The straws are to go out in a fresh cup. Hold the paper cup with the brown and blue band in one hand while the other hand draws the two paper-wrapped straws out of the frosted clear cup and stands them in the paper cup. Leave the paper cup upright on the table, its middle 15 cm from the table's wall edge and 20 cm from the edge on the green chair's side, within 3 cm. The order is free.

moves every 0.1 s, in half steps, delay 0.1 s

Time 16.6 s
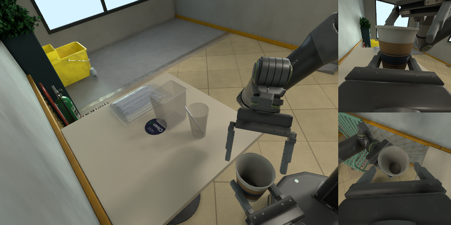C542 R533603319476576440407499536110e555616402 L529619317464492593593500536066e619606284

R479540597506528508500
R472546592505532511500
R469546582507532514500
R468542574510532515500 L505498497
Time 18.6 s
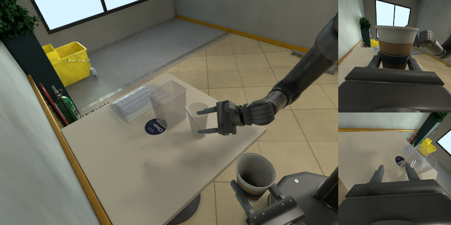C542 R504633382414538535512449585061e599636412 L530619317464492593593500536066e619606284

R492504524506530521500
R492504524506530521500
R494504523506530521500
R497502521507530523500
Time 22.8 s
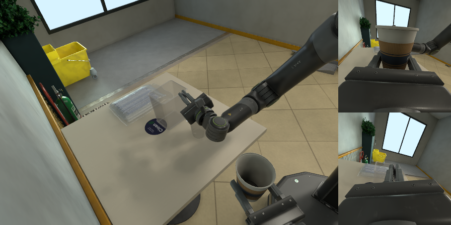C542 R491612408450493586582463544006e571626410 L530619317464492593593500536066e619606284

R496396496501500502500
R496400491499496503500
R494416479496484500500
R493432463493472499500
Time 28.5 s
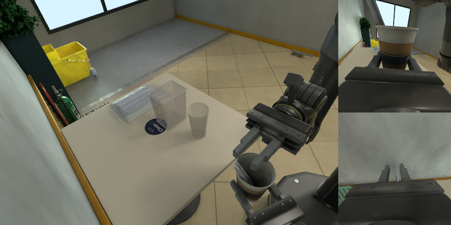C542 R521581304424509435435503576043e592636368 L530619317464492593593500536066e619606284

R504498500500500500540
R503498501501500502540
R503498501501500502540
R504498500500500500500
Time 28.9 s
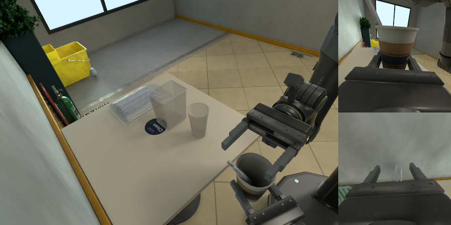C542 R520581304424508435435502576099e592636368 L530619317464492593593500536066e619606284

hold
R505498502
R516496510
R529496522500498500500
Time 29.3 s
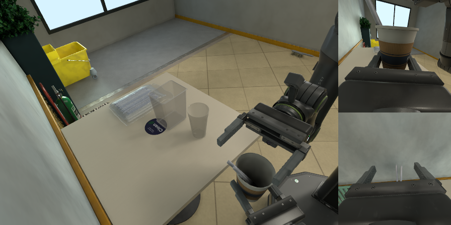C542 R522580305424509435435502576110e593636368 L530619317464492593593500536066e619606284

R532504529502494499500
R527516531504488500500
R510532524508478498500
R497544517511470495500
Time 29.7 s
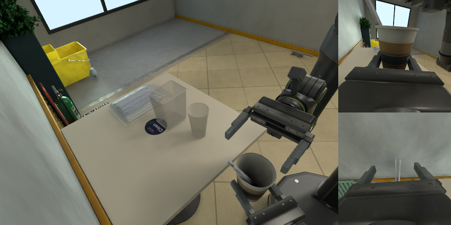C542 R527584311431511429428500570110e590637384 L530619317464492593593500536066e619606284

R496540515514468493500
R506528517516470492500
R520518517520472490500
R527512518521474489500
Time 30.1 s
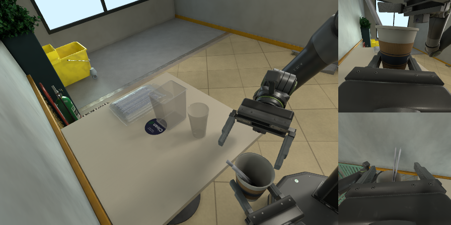C542 R527591315450525417414498551110e573627410 L529619317464492593593500536066e619606284

R531512522523474488500
R533516526523476488500
R530522530523482488500
R527528527520488490500
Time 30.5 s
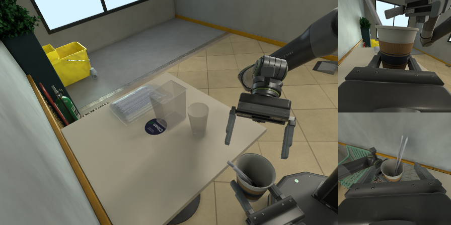C542 R533596320467543416407499536110e563614424 L530619317464492593593500536066e619606284

R520528522511494495500
R512524516504498498500
R507514510502498499500
hold
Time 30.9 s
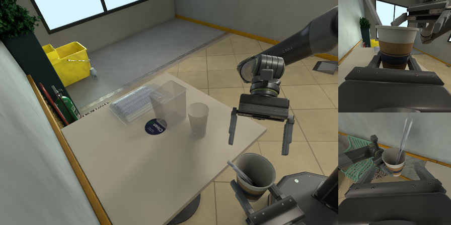C542 R536601324471549417406500533110e565612430 L530619317464492593593500536066e619606284

R502500499500500500500
R502500499
hold
hold
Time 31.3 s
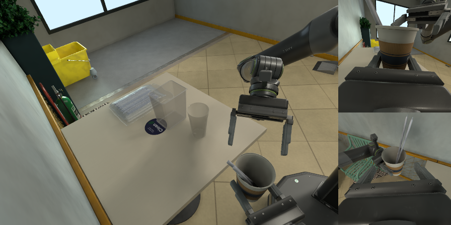C542 R535601324471549418406500533110e565612430 L530619317464492593593500536066e619606284

R498506483
R491518464
R486528449
R485530443
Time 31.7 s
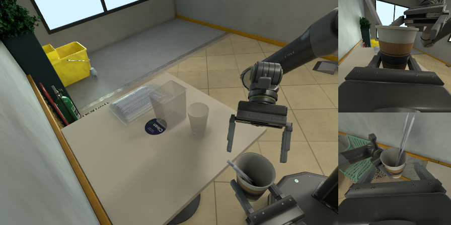C542 R533605317472549417405500533110e569622417 L530619317464492593593500536066e619606284

R489526450
R493520463500500500478
R495512476
R496508484
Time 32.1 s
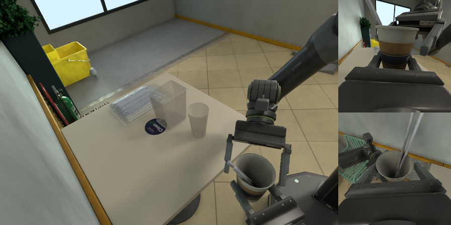C542 R530610308472549417405500532110e574629403 L530619317464492593593500536066e619606284

hold
hold
hold
hold
hold
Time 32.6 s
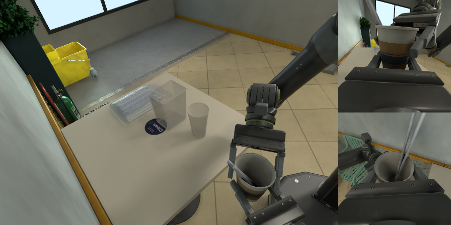C542 R530611308472549417405500533088e574630402 L530619317464492593593500536066e619606284

R504498498500500500497
hold
hold
R503498501501500502497
hold
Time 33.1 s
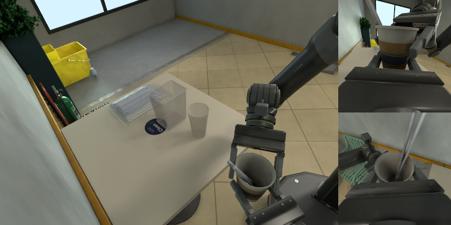C542 R530611307472549418405500533082e575630401 L530619317464492593593500536066e619606284

R504498500500500500497
hold
R504498500500500500497
hold
hold
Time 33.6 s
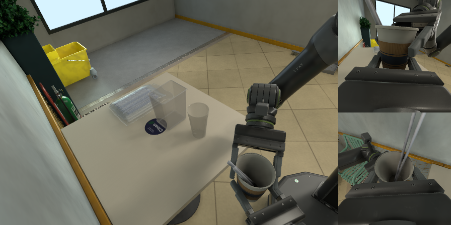C542 R530611307471549418405500533079e575630401 L530619317464492593593500536066e619606284

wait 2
R502498499500500500497 L504496500500500500540
L504496500500500500540
L504496500501500502540
L505498502501500502540
R504498500 L505498502500500500527
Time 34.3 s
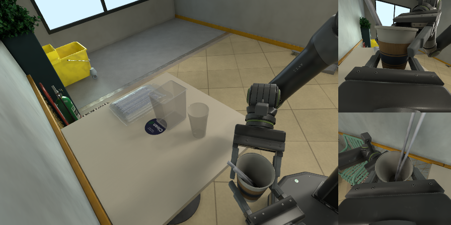C542 R530611307471549418405500533078e574630401 L530619317464491593593500536090e619606283

hold
hold
hold
L507498492
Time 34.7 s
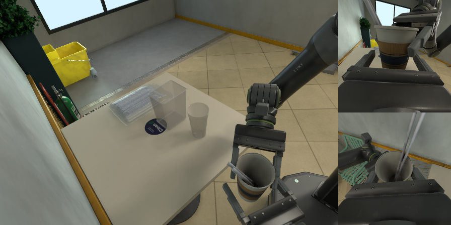C542 R530611307471549418405500533078e575630401 L530619317464491593593500536110e619606284

L513500478
L521500461
L526502445
R495500503500502500500 L528502439
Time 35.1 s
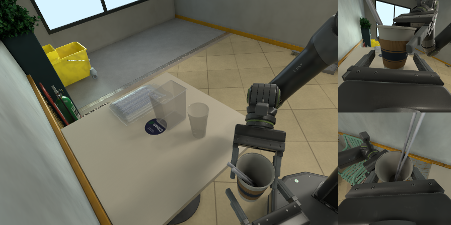C542 R530611307472549418405500533078e575630401 L532619311464491593593500536110e621608279

R482504509500506500500 L529502441
R464512518500512500500 L523502453
R446520522500518500500 L518502469
R427526525498524501500 L513498480
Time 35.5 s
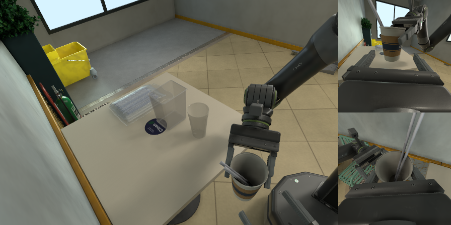C542 R524613310466549420408500539078e573628406 L537621299464491593593500536110e624609273

R411534528500530500500
R403538530500532500500
R402536528501534502500
R403536530501534502500
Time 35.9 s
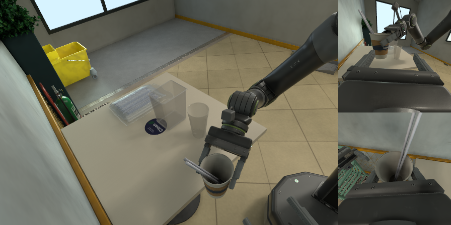C542 R504621316450549429419500558078e570626408 L537621297464491593593500536110e624609273

R403536530500534500500
R402538531500536500500
R403540530501538502500
R405540529501538502500
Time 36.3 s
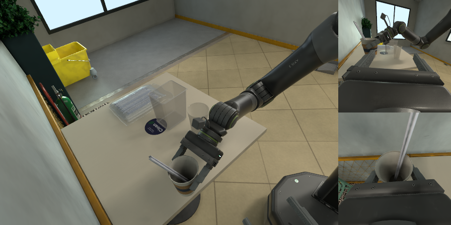C542 R481630323433549444436500577078e566625403 L537621297464491593593500536110e624609273

R407538533500538500500
R409540536500538500500
R410542540500538500500
R413544545500536500500
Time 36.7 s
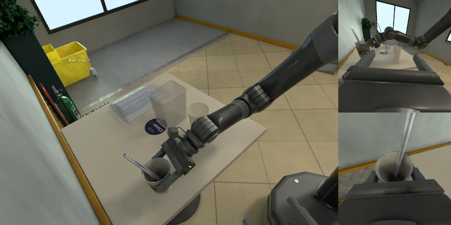C542 R460639331420549465460500592078e560622394 L537621297464491593593500536110e624609273

R418544552501534502500
R426544557501532502500
R432544561500528500500
R443542557500522500500
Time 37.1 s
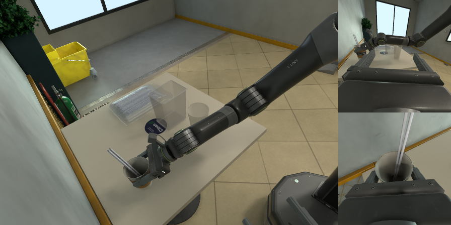C542 R442650343414549486484500599078e552616386 L537621297464491593593500536110e624609273

R463540543500516500500
R484538526500510500500
R497532508
R504522500
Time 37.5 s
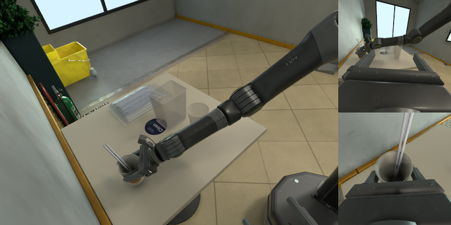C542 R434660351413549495494500600078e547611380 L537621297464491593593500536110e624609273

R506512499
R504504500
R505500502
hold
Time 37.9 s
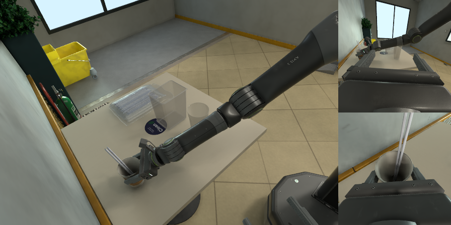C542 R434663350413548494494500600078e547610378 L537620297464491593593500536110e624609273

hold
R504498503500500500532
hold
hold
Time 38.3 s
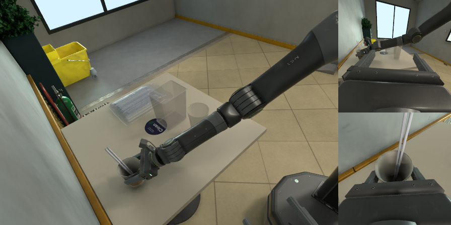C542 R434663350413548494493500600078e546610378 L537621297464491593593500536110e624609273

hold
R505494502
hold
hold
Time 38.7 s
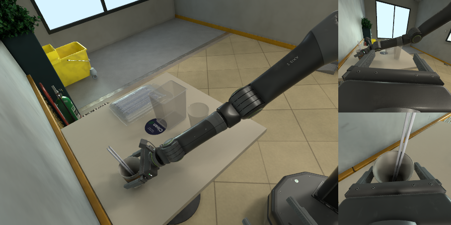C542 R434663351413549494494500600110e547610378 L537621297464491593593500536110e624609273

R511492504
R517492503
R526488503
R534484501
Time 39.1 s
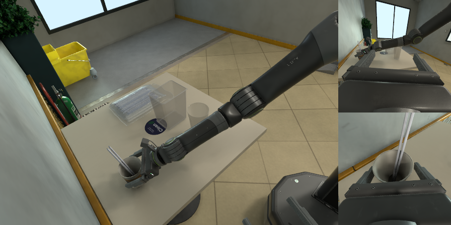C542 R436662351413549494494500600110e550614382 L537621297464491593593500536110e624609273

R544480503
R553474503
R558468505
R560462504
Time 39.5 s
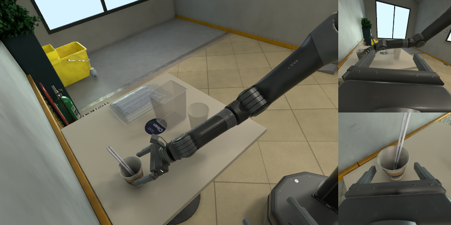C542 R447657352413549494494500600110e558621392 L537621297464491593593500536110e624609273

R555462504
R546466502
R532472502 L504498500
R523478502
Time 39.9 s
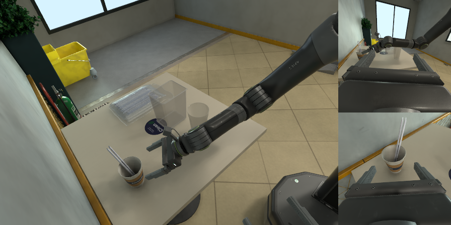C542 R457650352413549494494500600110e565625399 L537621297464491593593500536110e624609273

R513488500
hold
hold
R502496499
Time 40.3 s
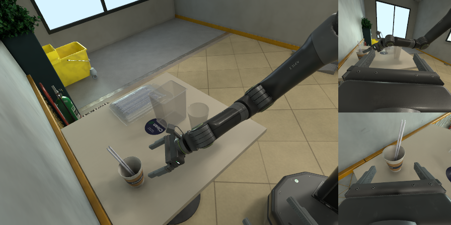C542 R458649352413549494494500600110e565625400 L537621297464491593593500536110e624609273

hold
hold
hold
R502496499
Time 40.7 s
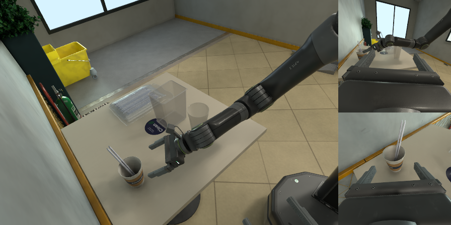C542 R458649352413549494494500600110e565625399 L537621297464491593593500536110e624609273

hold
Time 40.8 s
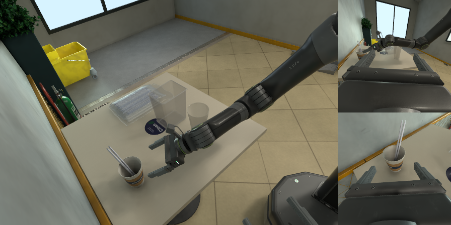C542 R458649352413548494494500600110e565625399 L537621297464491593593500536110e624609273

hold
hold
hold
hold
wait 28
done
